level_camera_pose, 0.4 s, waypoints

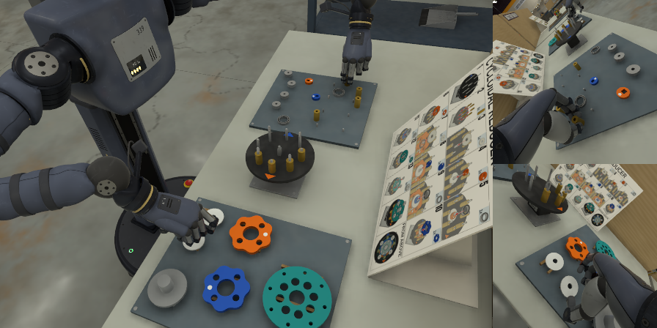R -180 674 441, 0 100 0, 99 0 -10, 32, tips 15 15 108, 16 79 109, 6 43 75, -10 40 66, -22 39 60. L 233 681 954, 0 100 0, 27 0 96, 7, tips 15 -35 123, 23 -57 125, 6 -57 125, -10 -40 61, -21 -40 55. Base. Camera 707, -7 73 68, 100 9 0
R455669360500600500599500490032t500500500i500500500m500500500r500500500l500500500 L558670488500600500527500596007t500500500i500500500m500500500r500500500l500500500 B500500500

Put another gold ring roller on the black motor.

L558664488500600500527500596000t501487496i499507498m500507497r500500497l500499497
